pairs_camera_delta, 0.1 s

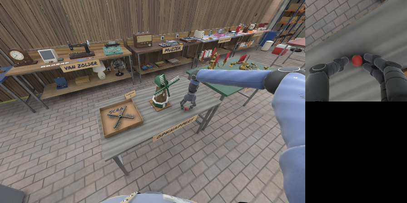R 343 63 1021, 1 74 67, -100 -5 7, 42, tips 0 -33 177, 15 31 178, -15 31 178. Base. Camera 767, 0 -73 -68

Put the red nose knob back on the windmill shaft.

position x=+0 y=+3 z=+3 rotation rx=+0.1 ry=+0.0 rz=+0.0 thumb thumb_x=+0 thumb_y=+0 thumb_z=+0 index index_x=+0 index_y=+0 index_z=+0 middle middle_x=+0 middle_y=+0 middle_z=+0 | base forward=+0 left=+0 turn_left=+0.0
